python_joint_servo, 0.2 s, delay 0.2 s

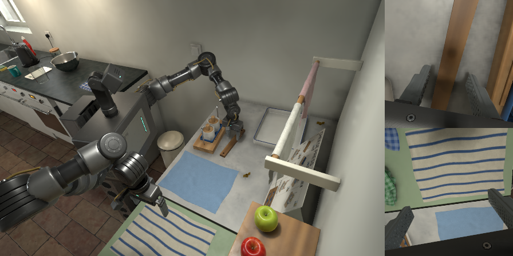R joints 160 46 -127 130 -76 45 85, 360 -331 331, 0 0 -100, -98 18 0, 110. L joints 108 38 -125 101 -64 10 -139, 528 317 58, 0 0 -100, -94 35 0, 53. Torso joints 670. Base. Camera 710 -655 1026, -30 69 -66, 95 28 -14
right.servo_j([2.786, 0.803, -2.222, 2.269, -1.327, 0.784, 1.475])
right.gripper.move(0.110)
left.servo_j([1.892, 0.656, -2.187, 1.767, -1.117, 0.172, -2.427])
left.gripper.move(0.053)
torso.move(0.670)
base.move(0.000, 0.000, 0.000)

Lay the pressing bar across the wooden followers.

right.servo_j([2.786, 0.803, -2.222, 2.268, -1.327, 0.785, 1.474])
left.servo_j([1.824, 0.643, -2.212, 1.739, -1.061, 0.124, -2.441])
left.gripper.move(0.050)
